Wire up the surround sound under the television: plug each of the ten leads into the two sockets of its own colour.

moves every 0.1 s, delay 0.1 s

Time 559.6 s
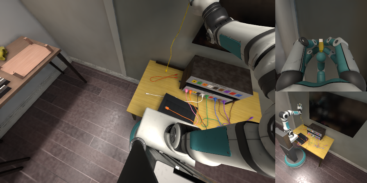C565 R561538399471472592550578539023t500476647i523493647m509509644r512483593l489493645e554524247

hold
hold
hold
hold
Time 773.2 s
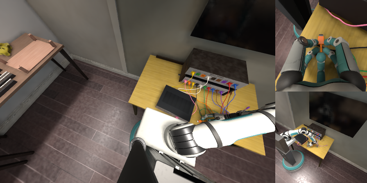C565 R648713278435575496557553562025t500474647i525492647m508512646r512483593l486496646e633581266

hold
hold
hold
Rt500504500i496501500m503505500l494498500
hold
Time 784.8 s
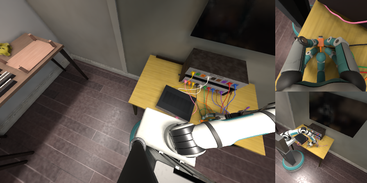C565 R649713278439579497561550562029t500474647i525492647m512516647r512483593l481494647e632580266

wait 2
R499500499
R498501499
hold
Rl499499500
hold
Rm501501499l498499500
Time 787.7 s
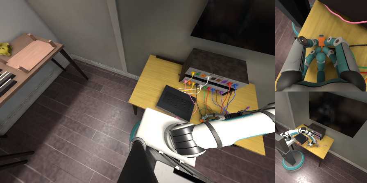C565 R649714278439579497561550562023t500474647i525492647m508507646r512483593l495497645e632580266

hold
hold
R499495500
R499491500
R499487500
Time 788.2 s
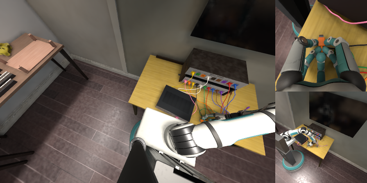C565 R649712278439579497561550562022t500474647i525492647m508507646r512483593l495497645e632579266

R499485499
R499490499
hold
hold
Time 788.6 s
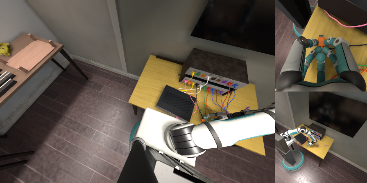C565 R649709278439579497561550562022t500474647i525492647m508507646r512483593l495497645e631576265

R499499500
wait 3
R499486499500503499500
R499473500499507498500
R497469500497516495500
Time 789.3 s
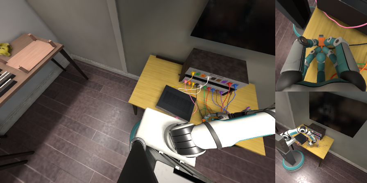C565 R649703278440580500565549558022t500474647i525492647m508507646r512483593l495497645e628571264

R495472501495524492500
R494475504494528491500
R493478509494528490500
R492478516494527490500
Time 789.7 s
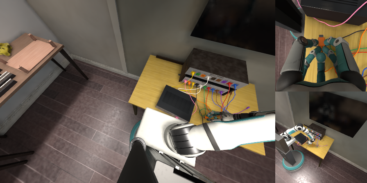C565 R648693281454588514588542524022t500474647i525492647m508507646r512483593l495497645e618555260

R491476523494526491500
R491476527496522492500
R492478528498518493500
R492479527498515494500
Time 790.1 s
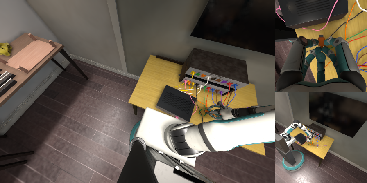C565 R645683292472594521595531490022t500474647i525492647m508507646r512483593l495497645e605543262

R492480526499513495500
R492480526500512495500
R493481525500512495500
R493482525500512495500
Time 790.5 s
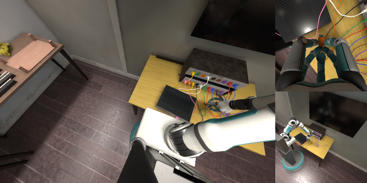C565 R642675304484596523593523471022t500474647i525492647m508507646r512483593l495497645e593536263

R493482524500511495500
R493482524501512495500
R493483524501513495500
R494483523500515493500
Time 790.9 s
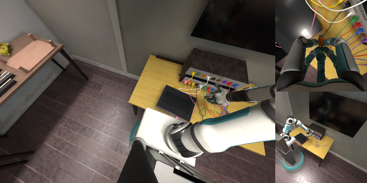C565 R640667315496597525587516454022t500474647i525492647m508507646r512483593l495497645e583532264

R494483524500518492500
R494484525503519492500
R496486526505519491500
R495490526507518492500
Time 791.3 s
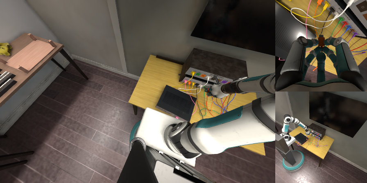C565 R638661326515595527573507432022t500474647i525492647m508507646r512483593l495497645e574529263

R495494527510517493500
R495497526512515495500
R495498526512513497500
R497501524512512498500
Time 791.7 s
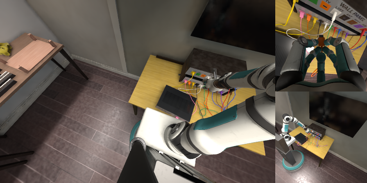C565 R637659339530588536556514419022t500474647i525492647m508507646r512483593l495497645e571529265

R498504523513512499500
R499509521513513500500
R501512520513512501500
R503513519510509501500
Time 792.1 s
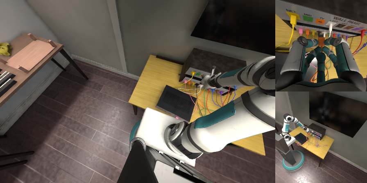C565 R637663348538581545540530413022t500474647i525492647m508507646r512483593l495497645e575531272

R504513518507506501500
R504512514
R504508511502501500500
R502504505
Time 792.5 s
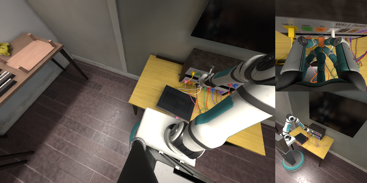C565 R639668355540578548535536413022t500474647i525492647m508507646r512483593l495497645e579535279

hold
R500499499
hold
hold
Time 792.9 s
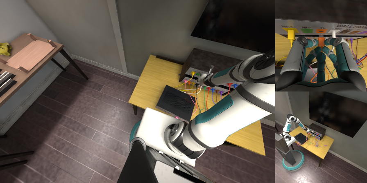C565 R639668356540578548535536413022t500474647i525492647m508507646r512483593l495497645e579535280

hold
hold
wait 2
R501499498
hold
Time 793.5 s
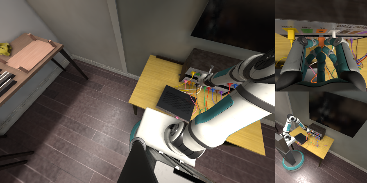C565 R639668356540578548535536413022t500474647i525492647m508507646r512483593l495497645e579535280

hold
hold
R503502501502500501500
R504504503504500501500
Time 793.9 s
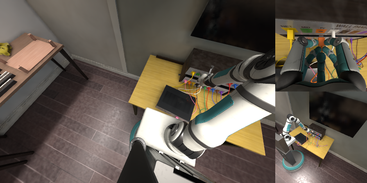C565 R640669356540577549535537414022t500474647i525492647m508507646r512483593l495497645e580536280

R503503504503500501500
R501500503
R501499503
R502499503
